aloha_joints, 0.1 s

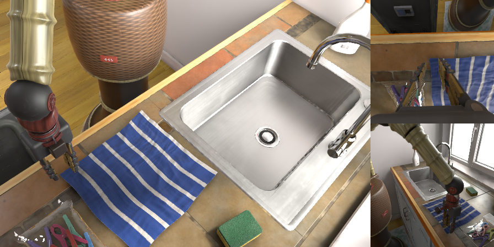R joints 2 31 32 75 0 42 -51, 676 -20 220, 0 0 -100, -75 66 0, 36. Torso joints 351. Camera 1060 248 1006, -58 4 -81, -6 99 9
[0.032, 0.541, 0.554, 1.309, -0.001, 0.737, -0.884, 0.27, 0.351]

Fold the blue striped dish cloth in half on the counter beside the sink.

[0.031, 0.570, 0.565, 1.297, -0.001, 0.706, -0.882, 0.27, 0.351]
